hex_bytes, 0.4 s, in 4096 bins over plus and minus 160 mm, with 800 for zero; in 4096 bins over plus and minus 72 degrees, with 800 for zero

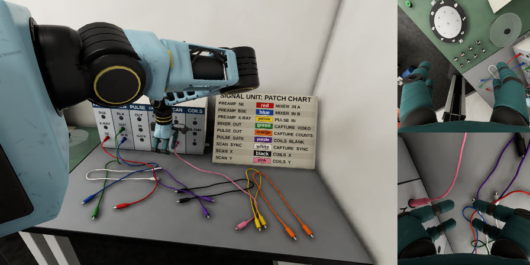R -115 449 652, 0 100 0, -26 0 -97, 26, tips 19 -21 109, 19 21 109, -19 21 109, -19 -21 109. L -661 158 548, 0 100 0, 69 0 73, 112, tips 19 66 131, 19 -66 131, -19 -66 131, -19 66 131. Base. Camera 520, 1 48 88, 100 -3 0

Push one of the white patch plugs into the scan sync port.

78188184780A80138CC2B800800800800800800800800800800800800800800800800800800000800800800800800800800800800800800800800800800
